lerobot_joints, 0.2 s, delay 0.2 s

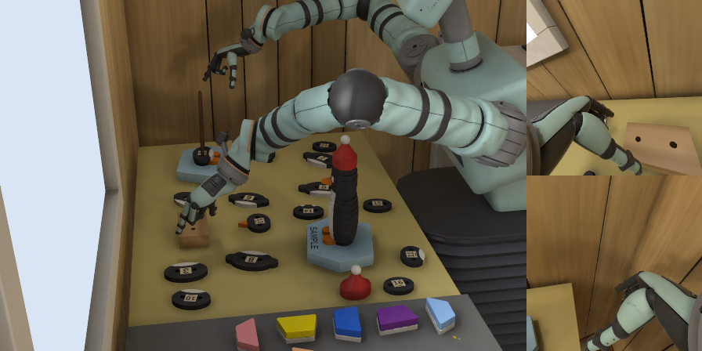R joints 76 103 -54 108 85 -62 113, 617 -414 152, 35 35 -87, 70 -71 0, 57, tips 13 -8 104, 13 86 105, 5 37 62. L joints 131 50 -121 97 83 -65 155, 678 138 63, 25 -28 -93, -73 -68 1, 53, tips 12 6 105, 13 -83 106, 5 -36 62. Torso joints 101. Base. Camera 625 1424 805, -6 -89 -45, -100 8 -2
{"right_j1.pos": 75.7, "right_j2.pos": 102.9, "right_j3.pos": -53.8, "right_j4.pos": 108.2, "right_j5.pos": 85.1, "right_j6.pos": -61.8, "right_j7.pos": 112.5, "right_grip.pos": 71, "right_thumb_x.pos": 12.7, "right_thumb_y.pos": -8.5, "right_thumb_z.pos": 103.6, "right_index_x.pos": 12.9, "right_index_y.pos": 85.7, "right_index_z.pos": 104.9, "right_middle_x.pos": 5.2, "right_middle_y.pos": 36.7, "right_middle_z.pos": 62.3, "left_j1.pos": 130.8, "left_j2.pos": 50.5, "left_j3.pos": -121.3, "left_j4.pos": 97.1, "left_j5.pos": 82.9, "left_j6.pos": -64.6, "left_j7.pos": 155.5, "left_grip.pos": 66, "left_thumb_x.pos": 12.4, "left_thumb_y.pos": 6.2, "left_thumb_z.pos": 104.5, "left_index_x.pos": 12.5, "left_index_y.pos": -83.2, "left_index_z.pos": 105.7, "left_middle_x.pos": 5.2, "left_middle_y.pos": -36.3, "left_middle_z.pos": 62.4, "t1.pos": 101.4, "forward.pos": 0.0, "left.pos": 0.0, "turn_left.pos": 0.0}

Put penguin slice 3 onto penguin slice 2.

{"right_j1.pos": 75.7, "right_j2.pos": 102.9, "right_j3.pos": -53.9, "right_j4.pos": 108.2, "right_j5.pos": 84.9, "right_j6.pos": -61.8, "right_j7.pos": 112.6, "right_grip.pos": 71, "right_thumb_x.pos": 12.8, "right_thumb_y.pos": -8.6, "right_thumb_z.pos": 103.6, "right_index_x.pos": 12.9, "right_index_y.pos": 87.2, "right_index_z.pos": 104.4, "right_middle_x.pos": 5.2, "right_middle_y.pos": 36.7, "right_middle_z.pos": 62.5, "left_j1.pos": 128.3, "left_j2.pos": 45.0, "left_j3.pos": -125.8, "left_j4.pos": 80.6, "left_j5.pos": 106.6, "left_j6.pos": -80.1, "left_j7.pos": 157.8, "left_grip.pos": 66, "left_thumb_x.pos": 12.4, "left_thumb_y.pos": 7.1, "left_thumb_z.pos": 104.6, "left_index_x.pos": 12.4, "left_index_y.pos": -84.8, "left_index_z.pos": 105.6, "left_middle_x.pos": 5.2, "left_middle_y.pos": -36.2, "left_middle_z.pos": 62.2, "t1.pos": 101.8, "forward.pos": 0.0, "left.pos": -0.1, "turn_left.pos": 0.0}
